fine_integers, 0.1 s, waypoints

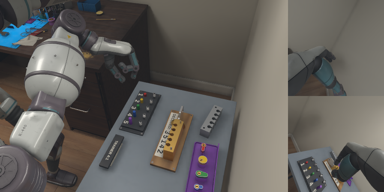R 601 93 1055, 25 -11 -96, 89 41 19, 8, tips 22 38 153, 24 78 154, 8 54 92. L 614 532 1297, 78 -27 -57, -23 -96 14, 119, tips 21 13 152, 30 -130 154, 6 -130 154. Camera 884 -542 1642, -24 67 -71, 96 28 -6
60099,9285,105506,15721,23981,694,779,2168,3777,15261,2384,7758,15431,845,5434,9244,61368,53158,129655,25888,-2065,13189,11900,2139,1350,15194,2995,-12956,15361,580,-13007,15449

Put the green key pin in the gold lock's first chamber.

59965,10377,103465,14638,24074,58,919,2195,3693,15278,2368,7872,15452,861,5434,9253,61333,53162,129705,25890,-2055,13172,11900,2135,1348,15195,2995,-12955,15362,579,-13005,15449
